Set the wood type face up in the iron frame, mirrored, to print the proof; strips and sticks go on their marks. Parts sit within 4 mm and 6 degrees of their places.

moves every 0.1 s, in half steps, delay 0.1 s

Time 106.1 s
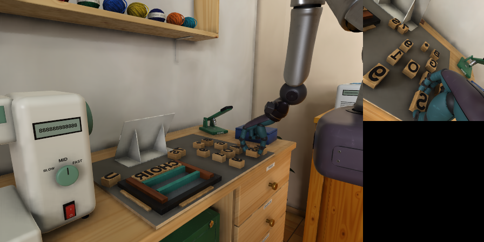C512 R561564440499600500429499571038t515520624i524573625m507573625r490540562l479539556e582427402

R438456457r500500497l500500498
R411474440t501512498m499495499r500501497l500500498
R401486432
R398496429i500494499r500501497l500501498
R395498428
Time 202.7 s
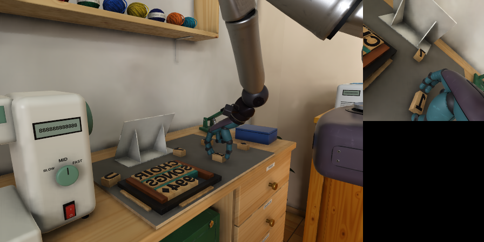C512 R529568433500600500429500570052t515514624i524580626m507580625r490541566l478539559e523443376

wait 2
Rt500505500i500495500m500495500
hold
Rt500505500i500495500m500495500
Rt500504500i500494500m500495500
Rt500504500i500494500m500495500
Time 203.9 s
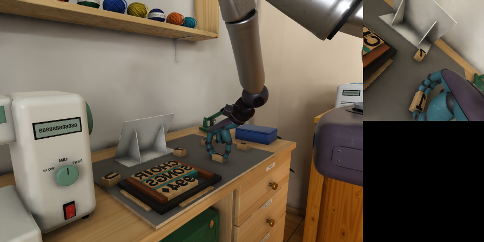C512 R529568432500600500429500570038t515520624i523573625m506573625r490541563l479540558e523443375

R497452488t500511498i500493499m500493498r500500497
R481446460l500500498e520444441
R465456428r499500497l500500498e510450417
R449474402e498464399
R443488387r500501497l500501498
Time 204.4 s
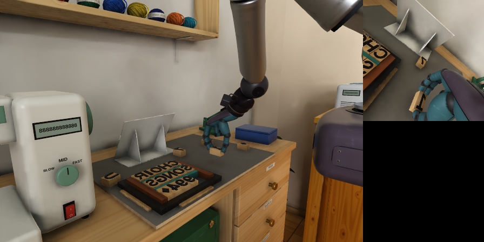C512 R524559422500600500429500570037t515520624i524572625m507573625r490541560l479540554e526433363

R441498384
R442500381t501512498r500501498l500501498
R445500387
R448500394e506496388
R458502413m499494499r500501499l500500499
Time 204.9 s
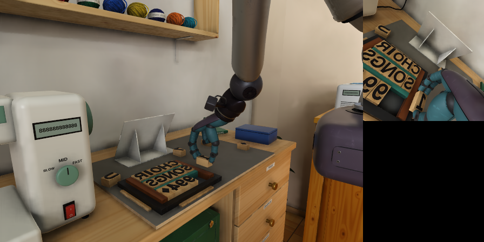C512 R511559398500600500429500570037t515520624i524572625m507573625r490542557l478541552e526430339

R470506435
R482504464
R493502483
hold
hold
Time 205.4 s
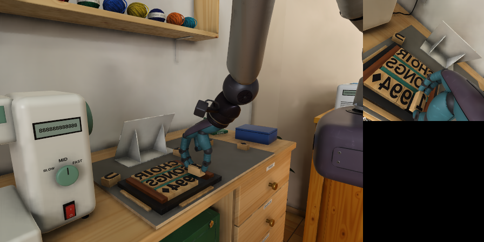C512 R507559389500600500429500570037t515520624i524572625m506573625r490542556l478541551e527431330

hold
R502502499502500499500
R502506499504500498500
R502514499
R502520499504500498500
R502520499
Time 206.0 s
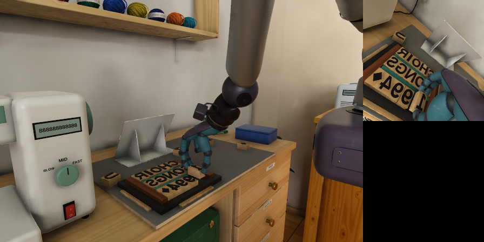C512 R507562389501600502429500570037t515520624i524572625m506573625r490542556l478541551e525434327

R500512500
R498504501
R496502500
hold
R499502498
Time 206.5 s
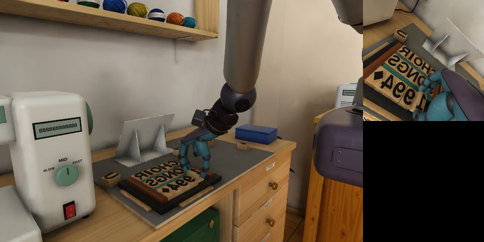C512 R506564389501600502429499570037t515520624i524572625m506573625r490542556l478541551e523436326

R500504500
R502506499
R503506501
hold
hold
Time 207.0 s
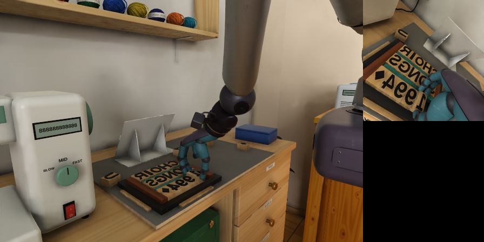C512 R506565389501600502429499570037t515520624i524572625m506573625r490542556l478541551e522438326

hold
R502498499t502509499i499495500m500496499
R502496499t501503500i500498500m500498500
Rt500499500i500501500m500501500
Rt499497500i500503500m500503500
Ri500503500m500503500
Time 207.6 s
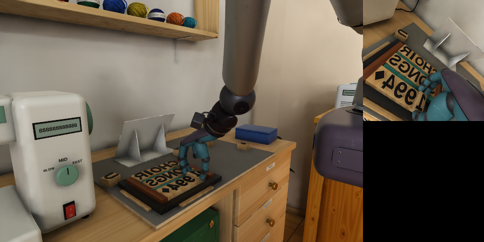C512 R506565389501600502429499570040t515518625i524574626m506574626r490542556l478541551e522437326

hold
Ri500502500m500502500r500499504l501498502
Rl501498505
R508490508t500497500i500504500m500504500r500497504l501498505
R517474519r500499505l500500502
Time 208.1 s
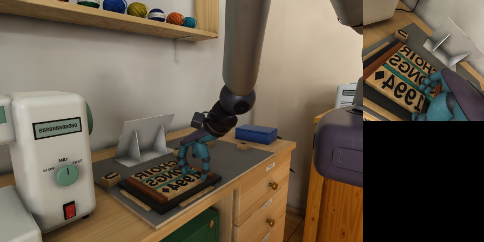C512 R506564389501600502429499570046t515516625i524577626m506577626r490541560l479539555e522437327

R534468544l500500502
R555476572498500501500r500501503e506478580
R572490596r500500502l500500502
R579496608r500500502l500500502
R582498610
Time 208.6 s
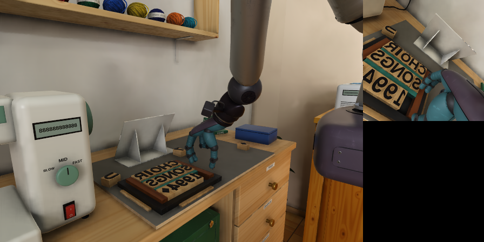C512 R515560402501600502429500570051t515514625i524580626m506580626r490540565l478539558e523433344

R584498610e506514621
R586498609498502501500e511518617
R584500610
R584500610
R585500612e530526609
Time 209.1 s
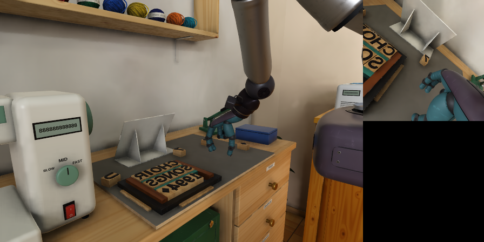C512 R532560426501600501429500571051t515514625i524580626m506580626r490540566l478539559e526437370

R585498612e533530603
R585498612e536532598
R583498608501502502500e538534593
R581498607e542536587
R570506592e537538576
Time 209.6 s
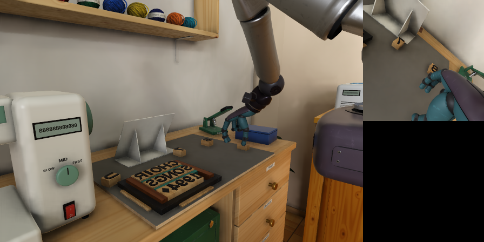C512 R550560450500600500430500571051t515514625i524580626m506580626r490540566l478539559e534443391

R553518568500500500500e527540562
R533522540
R516516517
hold
R500500500
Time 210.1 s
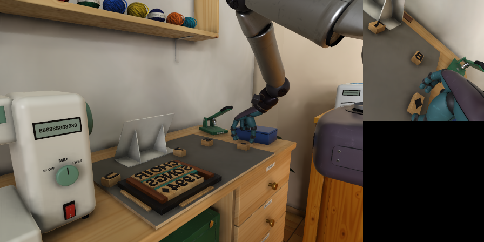C512 R559563462500600500430500571051t515514625i524580626m506580626r490540566l478539559e538449400

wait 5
R501498497
hold
hold
R502516499
R503528501498498501500
R503528501
